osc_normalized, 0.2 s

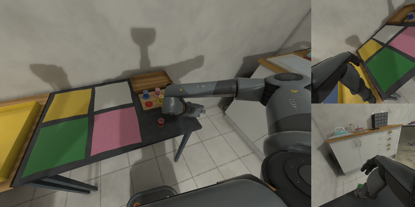R 491 -311 62, 60 -38 -71, -53 -85 0, 54, tips 17 11 123, 27 82 124, 6 82 124, -13 40 67. L 341 501 231, 0 0 -100, -100 0 0, 96, tips 17 13 122, 29 -106 123, 6 -107 125, -18 -107 121. Base. Head -12 48. Camera 127 -16 555, 65 -14 -74, -21 -98 0

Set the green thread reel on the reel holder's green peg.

[-0.001, -0.005, -0.026, 0.000, 0.000, 0.000, -0.13, 0.000, 0.000, 0.000, 0.000, 0.000, 0.000, 0.000, 0.000, 0.000, 0.000, 0.000, 0.000, 0.000, 0.000, 0.000, 0.000, 0.000, 0.000, -1.00, 0.000, 0.000, 0.000, 0.000, 0.000, 0.000, 0.000, 0.000, 0.000, 0.000, 0.000, 0.000, 0.000, 0.000, 0.000, 0.000, 0.000]
